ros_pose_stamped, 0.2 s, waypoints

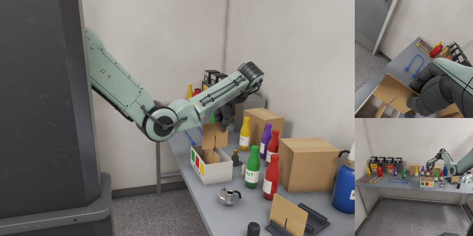R 356 -550 217, 5 0 -100, 100 3 5, 0, tips 19 46 148, 30 63 150, 8 63 150, -14 52 67. Base. Camera -533 -154 590, 92 -22 -33, -23 -97 0
pose: {position: {x: 0.3558, y: -0.5499, z: 0.2171}, orientation: {x: 0.695, y: 0.718, z: 0.018, w: 0.017}}
gripper: {position: 0.0000}
thumb: {thumb_x: 0.0190, thumb_y: 0.0459, thumb_z: 0.1483}
index: {index_x: 0.0304, index_y: 0.0628, index_z: 0.1499}
middle: {middle_x: 0.0082, middle_y: 0.0632, middle_z: 0.1497}
ring: {ring_x: -0.0138, ring_y: 0.0518, ring_z: 0.0669}
base: {forward: 0.0000, left: 0.0000, turn_left: 0.000}

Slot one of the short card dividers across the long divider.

pose: {position: {x: 0.3568, y: -0.5492, z: 0.2050}, orientation: {x: 0.698, y: 0.715, z: 0.027, w: 0.018}}
thumb: {thumb_x: 0.0201, thumb_y: 0.0600, thumb_z: 0.1433}
index: {index_x: 0.0287, index_y: 0.0554, index_z: 0.1471}
middle: {middle_x: 0.0071, middle_y: 0.0564, middle_z: 0.1460}
ring: {ring_x: -0.0138, ring_y: 0.0518, ring_z: 0.0668}
